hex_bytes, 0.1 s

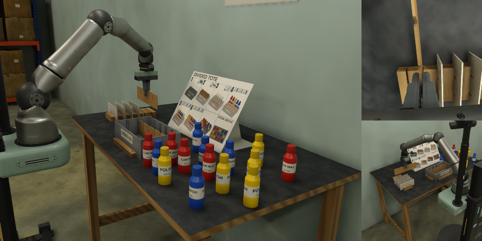R -172 340 1631, 0 100 1, -88 1 -47, 2. Base. Camera 482, 0 28 96, 100 -1 0

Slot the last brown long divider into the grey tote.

90E8897CC7FD8037F2FF8800800800
